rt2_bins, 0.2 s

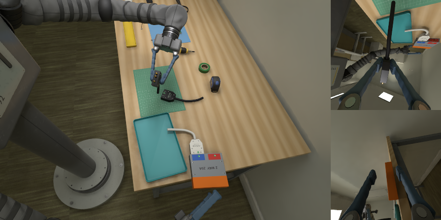R 741 -259 826, 77 63 1, 0 1 -100, 63. L 530 129 1021, -26 -83 -49, 96 -28 -4, 19. Camera 536 -323 1561, 4 51 -86, 100 0 4

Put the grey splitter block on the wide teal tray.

0 128 128 125 128 128 128 126 128 128 128 128 128 128 255
